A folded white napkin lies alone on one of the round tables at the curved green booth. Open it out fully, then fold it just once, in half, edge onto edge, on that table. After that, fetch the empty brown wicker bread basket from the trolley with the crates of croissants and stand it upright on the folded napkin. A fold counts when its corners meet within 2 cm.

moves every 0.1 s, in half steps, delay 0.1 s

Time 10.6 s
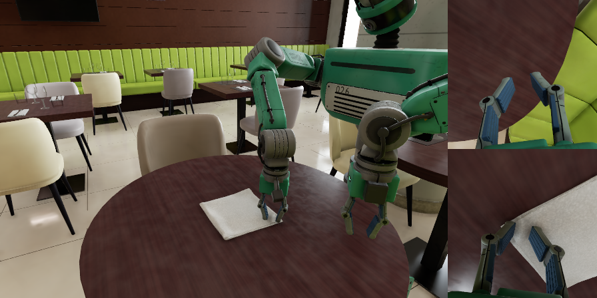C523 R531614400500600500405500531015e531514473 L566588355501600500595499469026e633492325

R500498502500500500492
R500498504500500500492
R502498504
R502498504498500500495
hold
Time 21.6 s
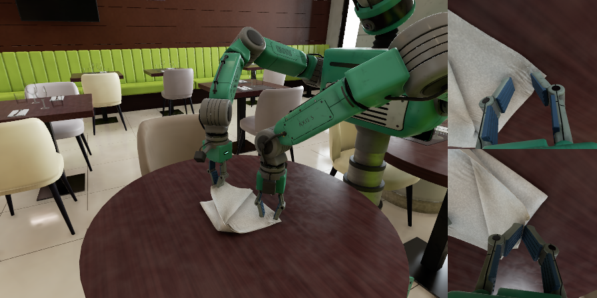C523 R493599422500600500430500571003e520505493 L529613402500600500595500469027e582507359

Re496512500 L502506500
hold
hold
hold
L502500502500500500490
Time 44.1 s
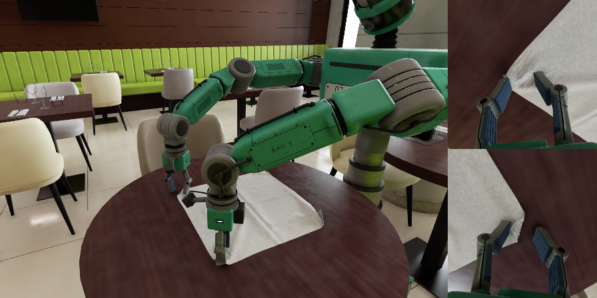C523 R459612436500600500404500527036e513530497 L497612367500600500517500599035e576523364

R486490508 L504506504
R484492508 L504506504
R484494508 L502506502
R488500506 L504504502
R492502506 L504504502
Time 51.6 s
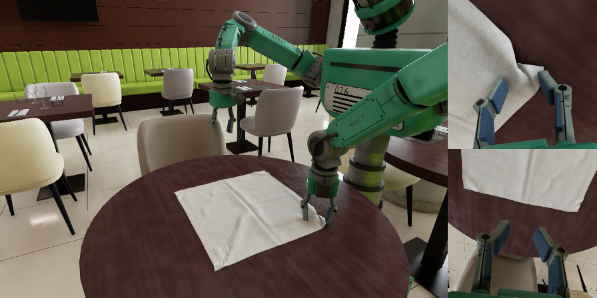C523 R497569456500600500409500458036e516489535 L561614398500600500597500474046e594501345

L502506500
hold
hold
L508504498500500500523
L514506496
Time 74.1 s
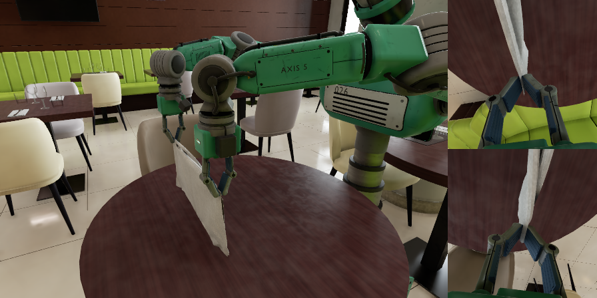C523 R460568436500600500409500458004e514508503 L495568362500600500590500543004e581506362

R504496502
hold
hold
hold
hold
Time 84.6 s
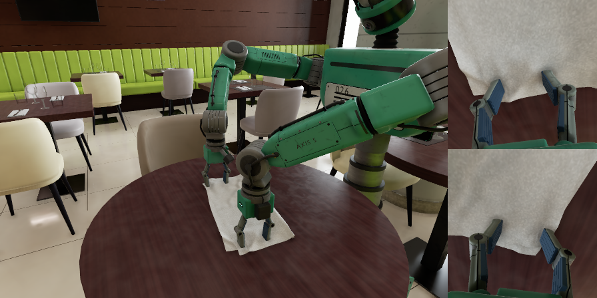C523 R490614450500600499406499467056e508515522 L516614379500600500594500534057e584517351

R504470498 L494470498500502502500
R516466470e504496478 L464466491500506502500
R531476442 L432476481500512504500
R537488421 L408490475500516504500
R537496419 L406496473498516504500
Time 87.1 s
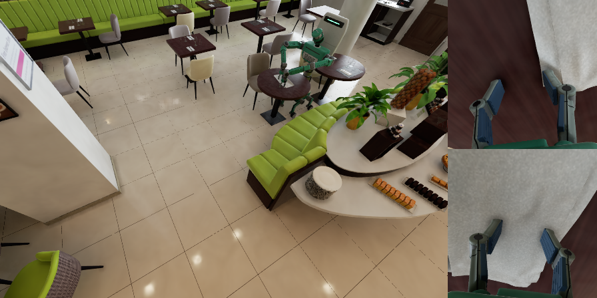C552 R737913940500600500409500459057e744818999 L733913882497600499596503527057e816832884

hold
R500500504500502500500
R499500508500506500500
R497500510500508500500
R497500512500508500500
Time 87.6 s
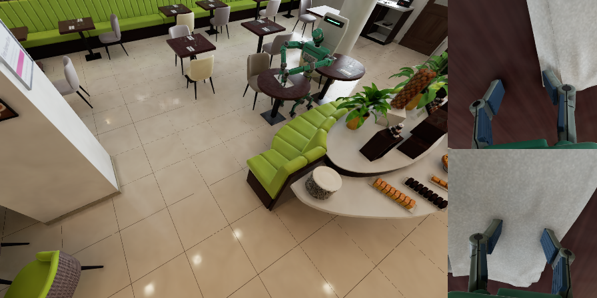C552 R737913941500600500407500462057e743817999 L733913882497600499596503527057e816832884

R497500512500508500500
R497500512502508500500
R499500512502508500500
R499500510500508500500
hold
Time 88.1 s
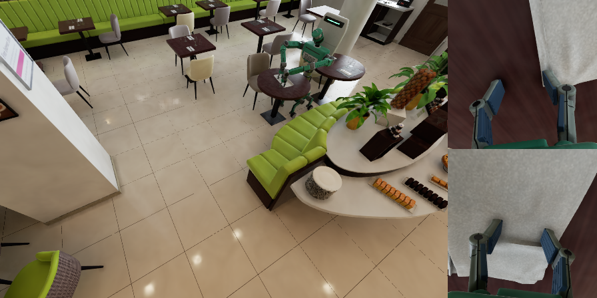C552 R736913943500600500405500469057e743816999 L733913882497600499596503527057e816832884

R500500504
hold
hold
R502478500
R502456504
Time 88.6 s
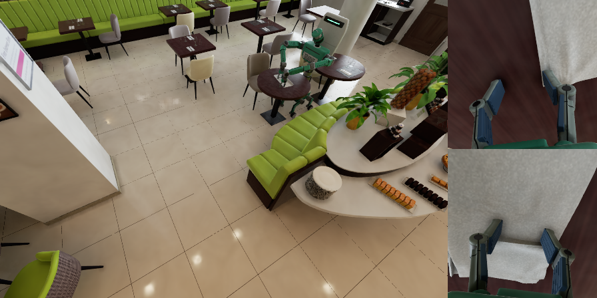C552 R736912944500600500405500469057e743815999 L733913882497600499596503527057e816832884

R489448519500498500500e494478528
R473460544500494500500e485488547
R456478567500492500500e482490563 L502504502
R451494577500490500500e482498565
R464518558e485516543
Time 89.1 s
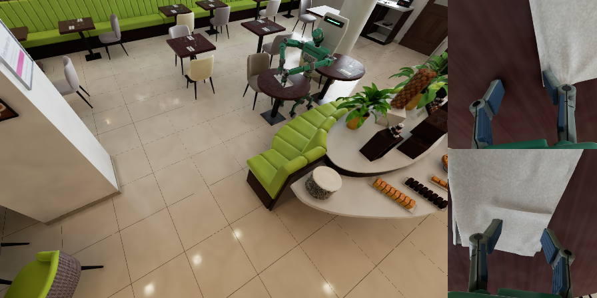C552 R729905956500600500406500465057e740810999 L733913882497600499596503527057e816832884

R482536531e489530515
R495530510
hold
hold
hold
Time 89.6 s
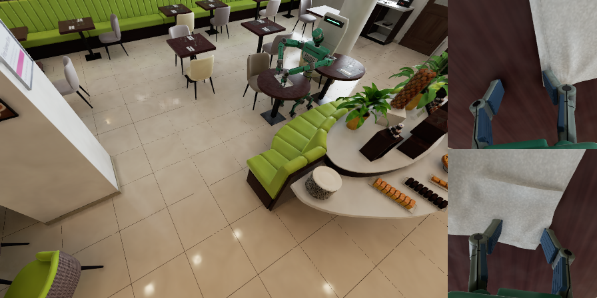C552 R726910960500600500407500464057e738813999 L733913883497600499596503527057e816832884

hold
hold
R502498498
hold
hold
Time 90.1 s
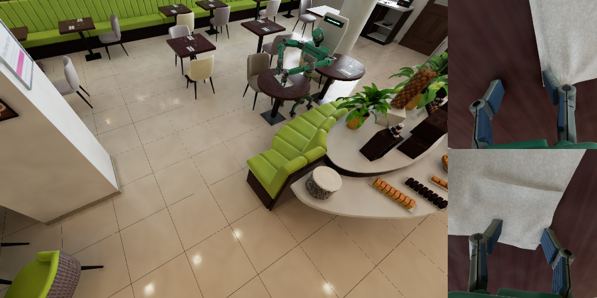C552 R726910959500600500407500464057e739814999 L733913883497600499596503527057e816832884

hold
R506506506
R507514510
R507516508
R504512502
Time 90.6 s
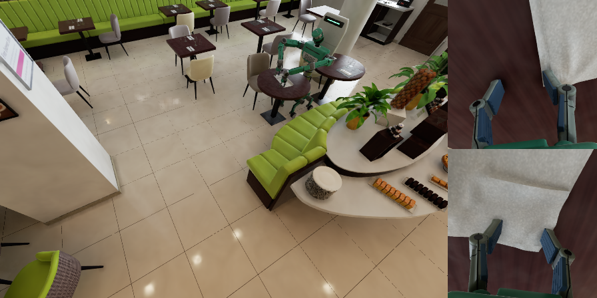C552 R727913961500600500407500464057e738814999 L733913883497600499596503527057e816832884

R502506500
hold
R502500504500502500500
R500500506500504500500
R499500508500506500500
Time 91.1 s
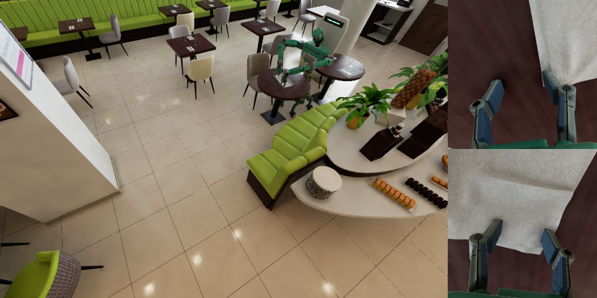C552 R727913961500600500406500465057e738814999 L733913883497600499596503527057e816832884

R499500508500506500500
R499500508502508500500
R499500510502508500500
R501500510500506500500
R501500508500506500500
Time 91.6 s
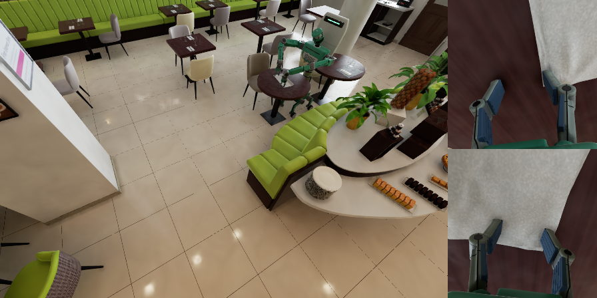C552 R727913963500600500404499470057e738814999 L733913883497600499596503527057e816832884

hold
hold
hold
R502480502 L502484500
R502460502 L502464500500498502500e502488494
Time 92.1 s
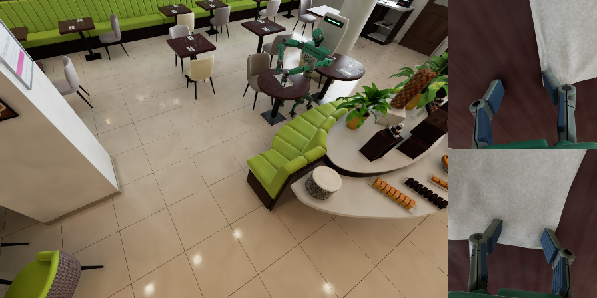C552 R727913964500600500404500472057e738813999 L733913883497600499596503527057e816832884

R502446502500506500500 L510448503500492502500e505476484
R506448502500510500500 L520446507502484500500
R508448501500516500500e503480510 L529446512502474498500
R510448501500522500500 L537446514502464498500
R510448503500524500500 L543446515502460498500
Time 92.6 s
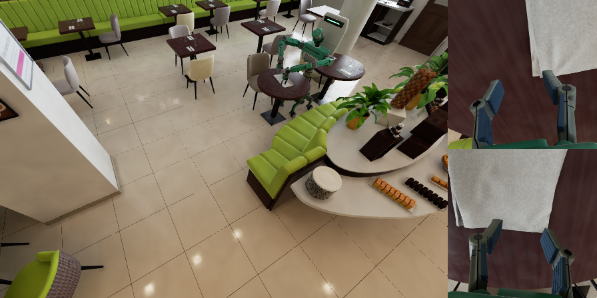C552 R727900964500600500402500483057e740805999 L737900885497600499590503544057e820820878

R510446503500524500500 L543446515502460496500
R510446503500524500500 L543446517502462496500
R508450503500524500500 L539450516502464496500
R508468503 L525468510500476498500
R504486500502506500500 L512486503
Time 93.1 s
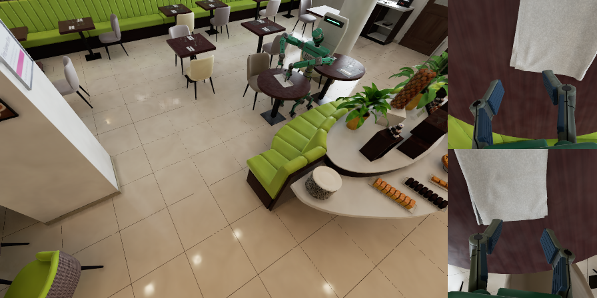C552 R729888965499600499400499502057e742797999 L747888888499600500572501569057e826806874

hold
hold
hold
hold
hold
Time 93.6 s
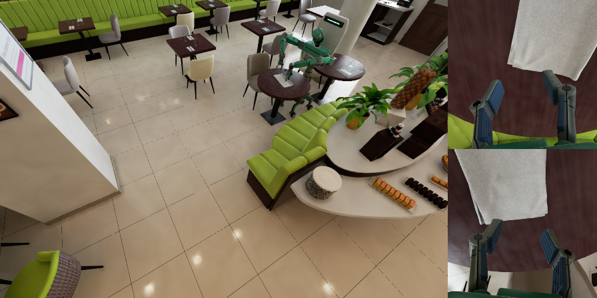C552 R729888965500600500400500503057e742797999 L747889888500600500572500570057e826806874

R502498502
hold
hold
hold
R513464509500516500540e503490514 L530464506500480500540
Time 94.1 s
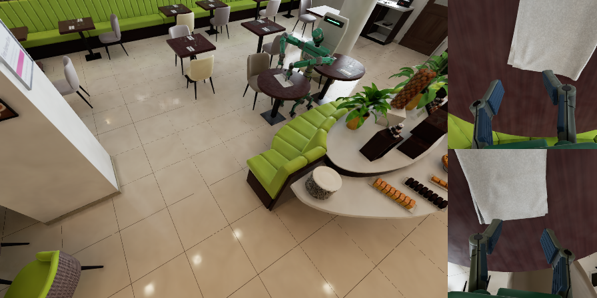C552 R729888965500600500400500502057e742797999 L747889888500600500572500570057e826806874

R525430516500532500540 L558430510500458500540
R533408522498540500540 L573408513500448500540e558426476
R535410522500542500540 L575410513502446500540
R529416520500542500540 L571416511502446500540
R529416518502542500522 L569416510500446498540
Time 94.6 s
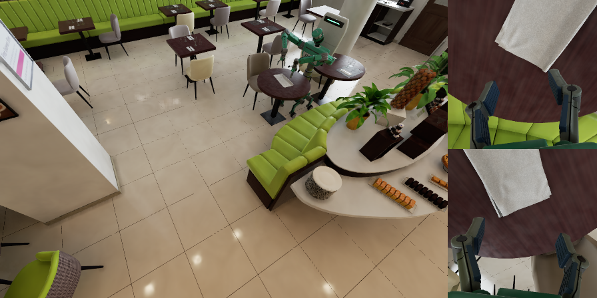C552 R736869970500600500406500535097e748784999 L762869891499600500537500593095e841788869

R531414520502542500500e527458524 L573414511500448498521
R529414520500542500500 L573412513500446498500
R529416522500540498500 L571412513502446498500e566444502
R529414522500540498500 L571412513502446498500e568448504
R529414520500540500500 L571414511500448498500e570450508
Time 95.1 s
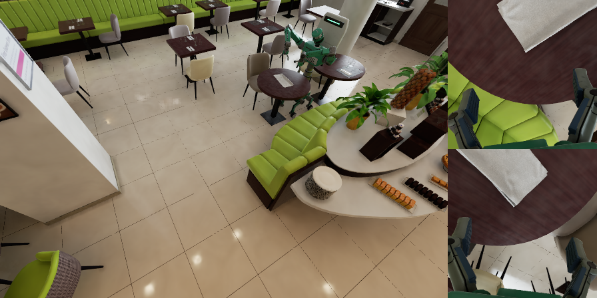C552 R743848975500600500425500566116e756773999 L780848894499600500491500600116e859771869

R531414520500542500500 L571414511500446498500e571450515
R531416522502542498500 L571412513500446498500e571454519
R527422520502538498500 L567418512500450500500
R517448511500524500500 L546446509500468498500
R508478504
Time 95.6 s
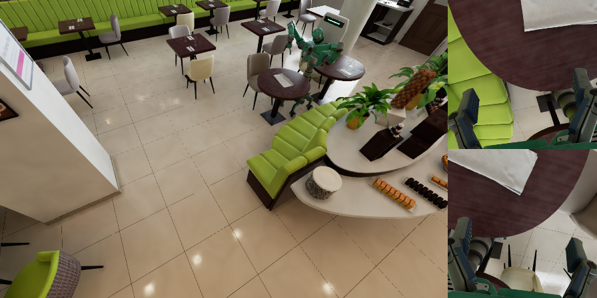C552 R750828979500600500451500587116e766763999 L796829897499600500452500588116e877759874

hold
hold
L502498500500500500500
hold
R504494502 L504492500
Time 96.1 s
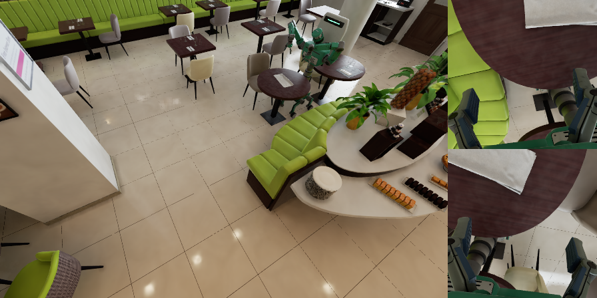C552 R749828979500600500451500587116e766763999 L796829896500600500451500587116e877759874

R502482500e496488496 L502482500e496488498
R502466500e496470496 L502466502e494470498
R502450500e496456494 L502450502e494456500
R502442502e500454496 L502442502e496452502
R502444502e500454496 L502444500e496454502
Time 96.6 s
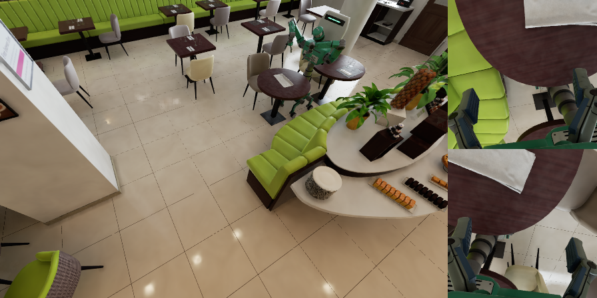C552 R749819979500600500451500587116e767755999 L796820896500600500451500587116e877751874

R502450502e498456494 L502450502e496456500
R502454500e496458494 L502452500e496458500
R502454500e496458494 L502454500e496458500
R502454500e496458494 L502454500e496458500
R502456502e496458496 L502456502e494458500
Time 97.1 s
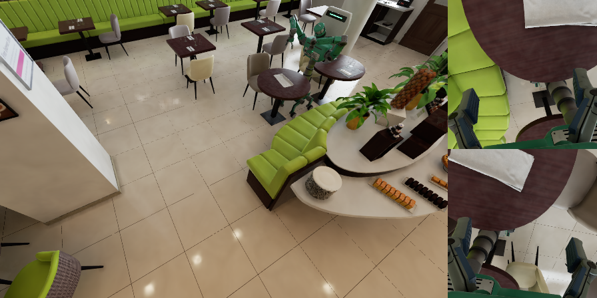C552 R749808979500600500451500587116e767744999 L796808896500600500451500587116e877740874

R502466502e494460496 L502464502e492460497
R502482502e492476496 Le492476496
hold
hold
hold
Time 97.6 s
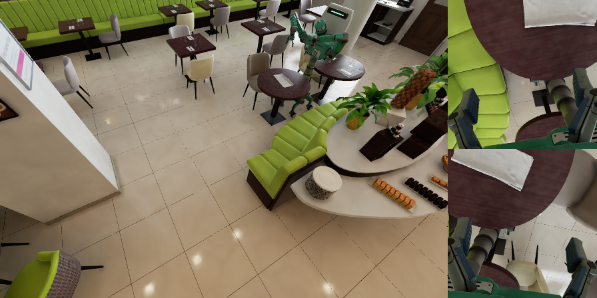C552 R749804979500600500451500587116e766738999 L796804896500600500451500587116e877734873

hold
hold
B500497500
R502496500 L502496500 B499491500
B498483500
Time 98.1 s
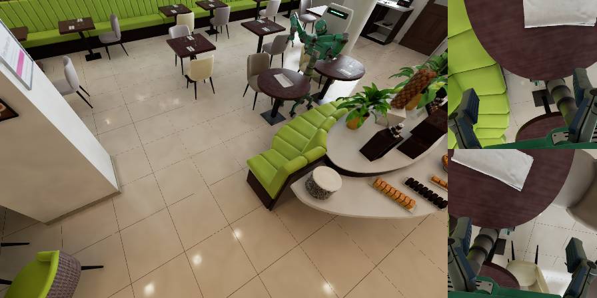C552 R749803980500600500451500587116e766738999 L796804897500600501451499587116e876734875

B496475500
B495468500
B495461500
B494455500
B493449500
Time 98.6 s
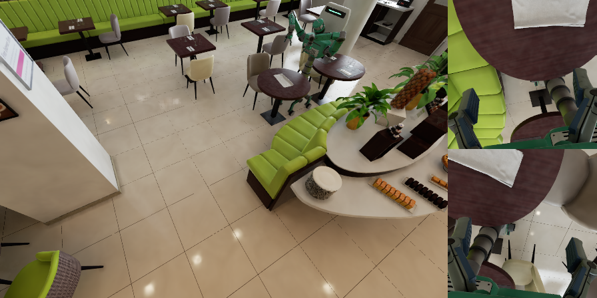C552 R743803996500600500451500587116e759739999 L789804913500600500451500587116e869734892

B492444500
B492439500
B491435500
B490431500
B490428500
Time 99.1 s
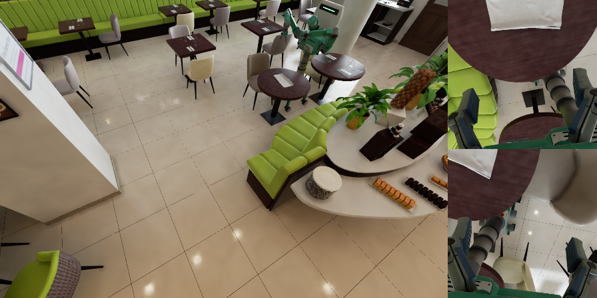C552 R731803999500600500451500587116e747739999 L777804943500600500451500587116e858734921

B490426500
B490425500
B489425500
B489424500
B490425500
